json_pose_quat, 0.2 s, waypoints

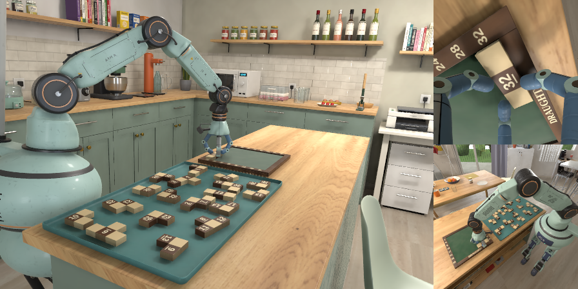R 503 -299 876, 4 1 -100, 87 49 4, 35, tips 0 -25 132, 25 14 133, -20 10 131. Base. Camera -690 -880 1245, 87 43 -24, 45 -89 5
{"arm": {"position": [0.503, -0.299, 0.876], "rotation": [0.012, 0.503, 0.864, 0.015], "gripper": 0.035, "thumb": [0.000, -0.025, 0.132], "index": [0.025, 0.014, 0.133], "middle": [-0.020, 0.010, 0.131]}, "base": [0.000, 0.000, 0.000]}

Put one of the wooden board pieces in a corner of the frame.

{"arm": {"thumb": [0.000, -0.026, 0.132], "index": [0.026, 0.014, 0.133], "middle": [-0.021, 0.010, 0.131]}}
